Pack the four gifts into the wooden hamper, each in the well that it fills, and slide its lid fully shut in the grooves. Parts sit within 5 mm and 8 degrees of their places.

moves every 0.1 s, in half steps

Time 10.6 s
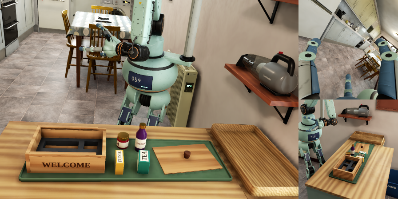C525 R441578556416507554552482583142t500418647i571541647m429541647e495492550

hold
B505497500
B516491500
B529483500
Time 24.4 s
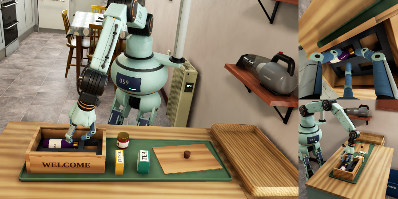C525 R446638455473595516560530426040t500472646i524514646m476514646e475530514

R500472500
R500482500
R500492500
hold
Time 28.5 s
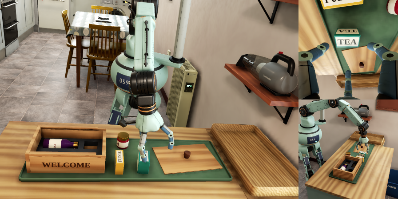C525 R517635444524597501544488589106t500439646i553531647m447531646e495526514

hold
hold
R501514498t500509500i495497500m505497500
R499526496t500516500i490494500m511494500
R499532496499500498500t500514500i490494500m511494500
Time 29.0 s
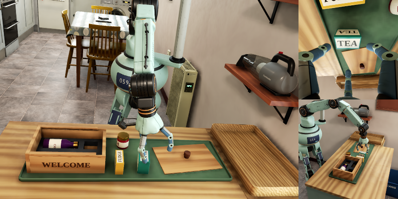C525 R517638443524597501544488589095t500446647i549528647m451528646e495528514

R501528498t500506500i490494500m510494500
R500524500t500501500i496498500m504497500
R500518500t500501500i496498500m504498500
Rm503498500
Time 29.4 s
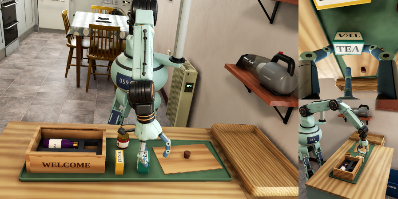C525 R517643443525597501544488589079t500453647i541524647m460523647e495532512

Rt500505499i493495499m507496499
Rt500509499i489493498m510494498
hold
Rt500510499i489492498m507496499
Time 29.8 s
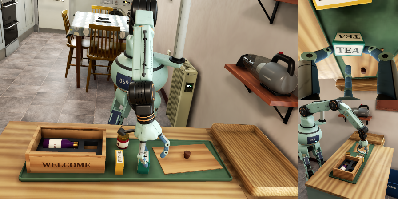C525 R517644443525597501544488589070t500455646i538524646m467519645e495532512

Rt500507499i493491499m502499500
R498496499t500505499i497492499m497502501
R496476499500502500500t500503500i498493500m495503502
R492454500500506500500i499494500m495503501
